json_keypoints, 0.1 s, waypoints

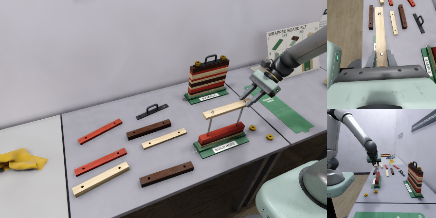R 404 76 219, 3 69 -72, 100 0 4, 29. Camera -69 631 777, 68 -28 -68, -39 -92 -1
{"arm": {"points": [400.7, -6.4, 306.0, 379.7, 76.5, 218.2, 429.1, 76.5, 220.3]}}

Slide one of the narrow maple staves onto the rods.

{"arm": {"points": [401.9, -7.3, 273.6, 395.2, 75.6, 186.5, 415.4, 75.7, 187.3]}}
